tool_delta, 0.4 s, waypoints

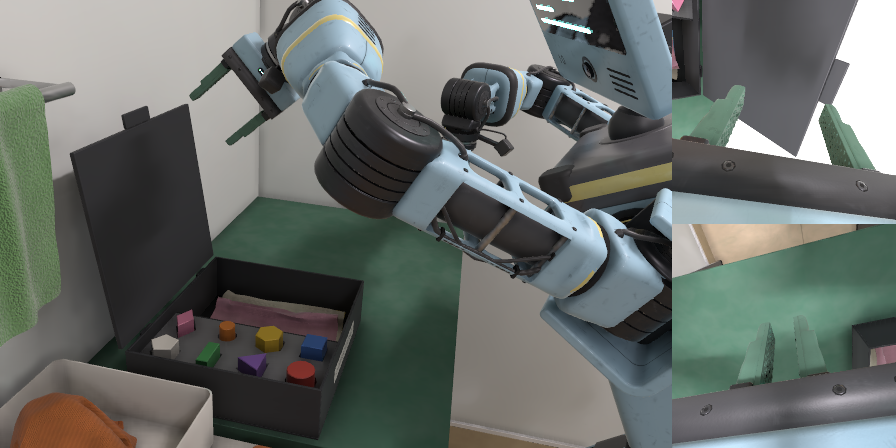R 248 415 1075, 0 100 0, -22 0 -98, 20. L -164 212 866, -73 67 16, -66 -74 14, 72. Base. Camera 629, 2 40 92, 100 -6 0

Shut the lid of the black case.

R500500500 L499556572500501501500 B500500500
